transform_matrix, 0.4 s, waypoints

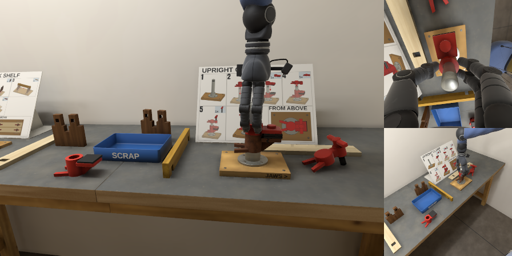R 884 -155 131, 0 1 -100, -100 -8 0, 38, tips 0 -31 177, 15 30 179, -15 29 178. Base. Camera 241 -303 311, 85 45 -29, 46 -89 -3
matrix: 0.076 -0.997 -0.003 0.884 -0.997 -0.076 0.007 -0.155 -0.007 0.003 -1.000 0.131; gripper: 0.038; thumb: 0.000 -0.031 0.177; index: 0.015 0.030 0.179; middle: -0.015 0.029 0.178
base: 0.000 0.000 0.000

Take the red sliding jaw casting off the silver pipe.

matrix: 0.076 -0.997 -0.003 0.884 -0.997 -0.076 0.007 -0.155 -0.008 0.002 -1.000 0.137; gripper: 0.020; thumb: 0.000 -0.008 0.169; index: 0.015 0.012 0.173; middle: -0.015 0.012 0.173
base: 0.000 0.000 -0.001
